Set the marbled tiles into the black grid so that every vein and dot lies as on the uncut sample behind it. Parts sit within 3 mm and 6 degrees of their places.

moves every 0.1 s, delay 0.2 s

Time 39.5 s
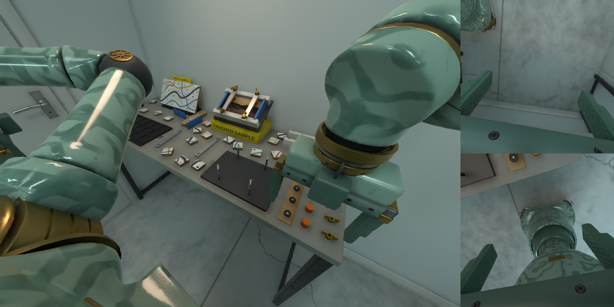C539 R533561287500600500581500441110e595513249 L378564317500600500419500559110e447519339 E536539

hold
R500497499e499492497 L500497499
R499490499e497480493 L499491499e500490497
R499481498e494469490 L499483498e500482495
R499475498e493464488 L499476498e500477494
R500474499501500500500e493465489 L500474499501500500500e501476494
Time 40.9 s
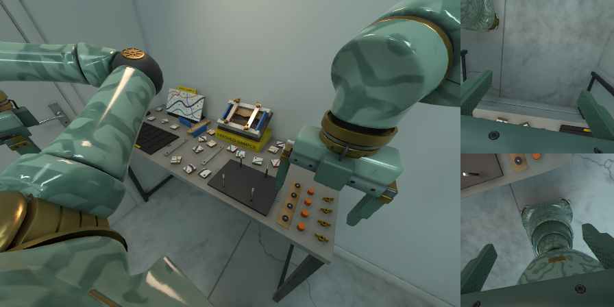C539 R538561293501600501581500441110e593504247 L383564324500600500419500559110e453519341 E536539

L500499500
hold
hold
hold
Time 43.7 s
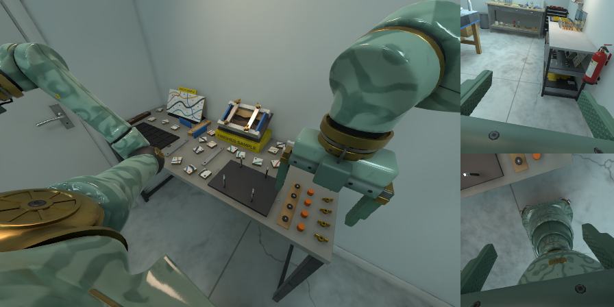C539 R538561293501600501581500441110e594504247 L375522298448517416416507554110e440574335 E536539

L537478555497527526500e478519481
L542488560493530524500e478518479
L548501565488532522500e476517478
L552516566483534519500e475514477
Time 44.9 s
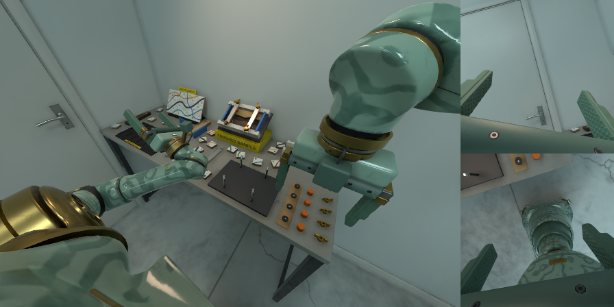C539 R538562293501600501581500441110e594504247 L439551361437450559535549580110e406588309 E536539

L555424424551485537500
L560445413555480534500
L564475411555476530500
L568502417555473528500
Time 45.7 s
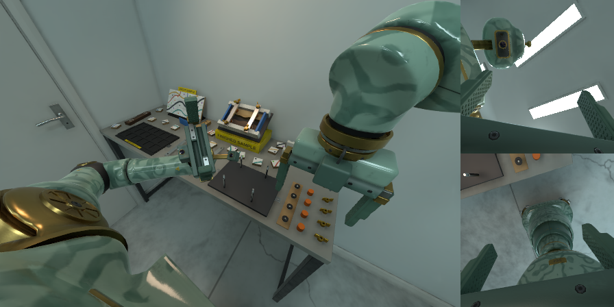C539 R538562293501600501581500441110e593504247 L495536299528434430472425560110e409574323 E536539

L530548481542494509500e512479518
L511538478533505509500e513479517
L501534479529510510500e514479516
L496533484527511510500e515479515
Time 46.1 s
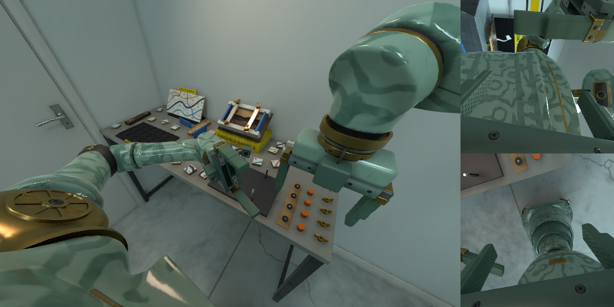C539 R538562293501600501581500441110e593504247 L510559289543492410478402498110e414566330 E536539

L495533491526510510500e513480513
L494532498526508511500e513478512
L493531504526507510500e512475511
L493529509525505509500e510478508
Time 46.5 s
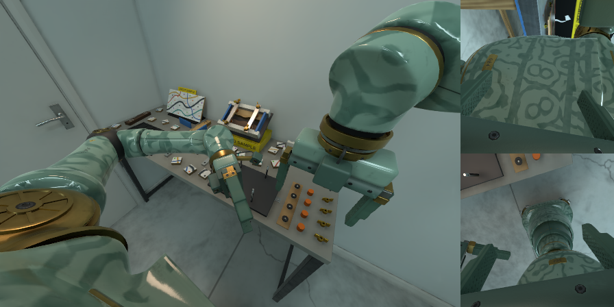C539 R538562293501600501581500441110e593504247 L508574285528534410491408463110e420557336 E536539

L493526514524504509500e509478507
L492524519524503509500e508477506
L492520522523502508500e506478504
L493517524522501507500e505477503
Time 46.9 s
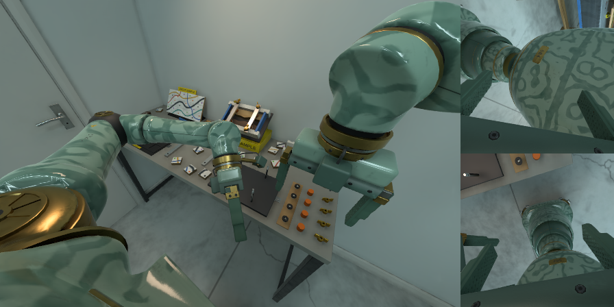C539 R538562293501600501581500441110e593504247 L504586292515567428499427432110e424547339 E536539

L493514526521500506500e505478502
L493510527520500505500e502480501
L493507527519499505500e502481500
L494505526518499505500e503481500
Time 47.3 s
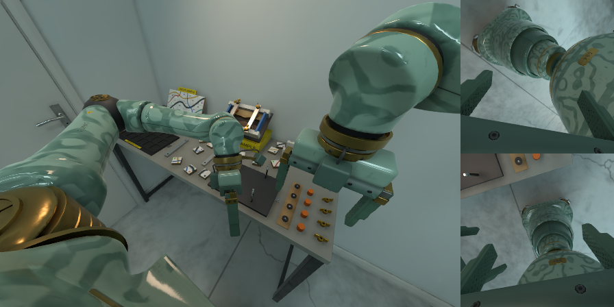C539 R538561293501600501581500441110e593504247 L501592303508588453504452412110e426537340 E536539

L494503525517499504500e503481499
L494501524515498503500e502484498
L494500522514498503500e500488499
L495499520512498502500e500490498
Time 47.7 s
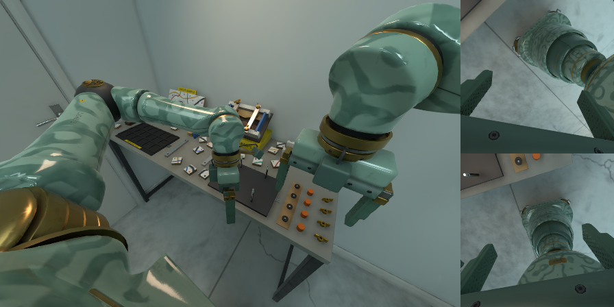C539 R538562293501600501581500441110e594504247 L499595314504596474508474404110e426532340 E536539

L496497518510498502500e499489498
L496497515509499502500e501488498
L497498512508499501500
L498497510506499501500
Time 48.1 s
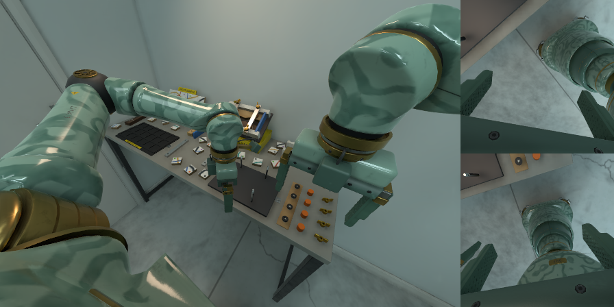C539 R538562293501600501581500441110e594504247 L497594322501600491512491401110e426527339 E536539

L498498507504499501500
L498499504503500501500
L499499502
hold
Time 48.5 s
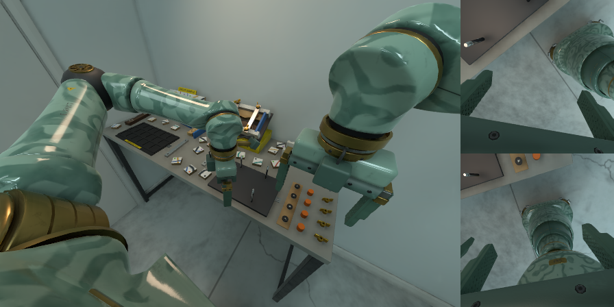C539 R538562293501600501581500441110e594504247 L496593327500600499513499401110e426524338 E536539

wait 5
L500499499
hold
hold
L499500499
hold
B501504500
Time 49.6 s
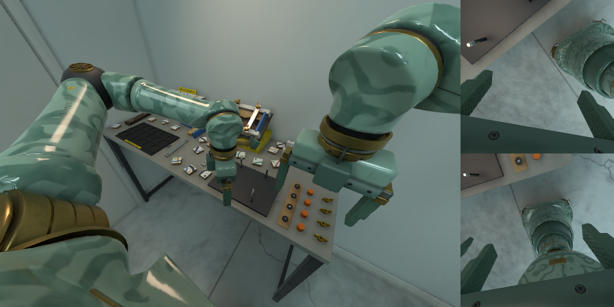C539 R538562293501600501581500441110e594504247 L496593327500600500512500401110e426524338 E536539

B503510501
B504517501
R498500502499500500500 B506523501
B508530502
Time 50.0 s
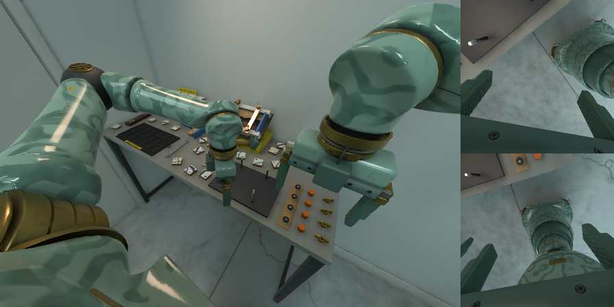C539 R538562293500600501581500441110e593504248 L496593327499600500512500401110e426524339 E536539

B510536503
B511541503
B512546503
B513551503
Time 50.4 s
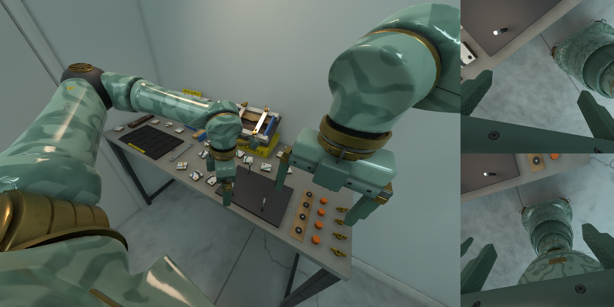C539 R538562293500600500581500441110e592504249 L496593327499600500512500401110e424524340 E536539

B514555503
B515557503
B516560504
B516562504
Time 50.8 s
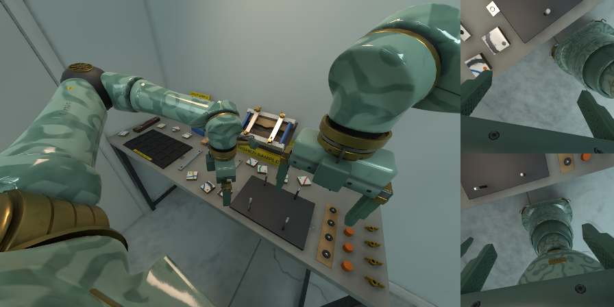C539 R538562293500600500581500441110e593504247 L496593327500600500512500401110e426524338 E536539

B516562504
B517562504
B517562504
B516560503
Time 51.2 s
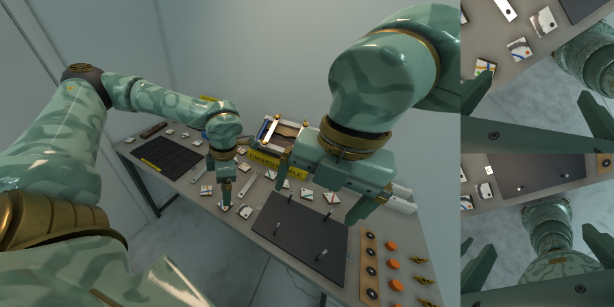C539 R538562293500600500581500441110e594504247 L496593327500600500512500401110e426524338 E536539

B515557503
L500499499 B514554504
B513551504
B512547503
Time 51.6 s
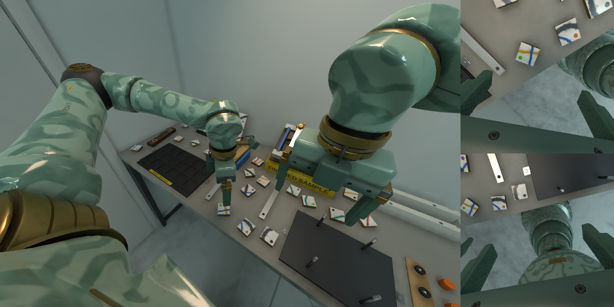C539 R538562293501600500581500441110e594504247 L496593327500600500512500401110e426524338 E536539

B511541502
B510535502
B508530502
B506523501
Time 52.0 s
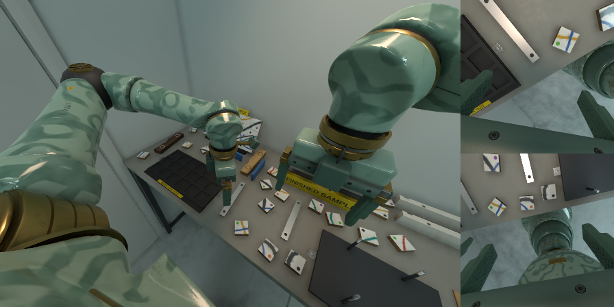C539 R538562293501600500581499441110e593504248 L496593327500600500512500401110e425524339 E536539

B504516501
B502510501
hold
hold
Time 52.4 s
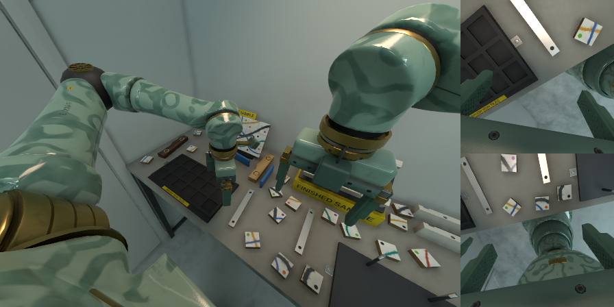C539 R538562293501600500581500441110e593504247 L496593327500600500512500401110e426524338 E536539

hold
hold
hold
hold
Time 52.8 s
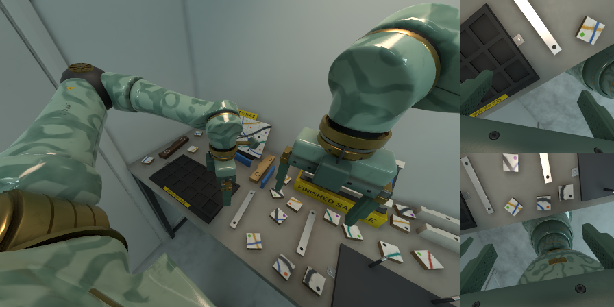C539 R538562293500600500581500441110e593504247 L496593327500600500512500401110e426524338 E536539

hold
L500499509500503500460
L501500520500507500460
L502501532500511500468
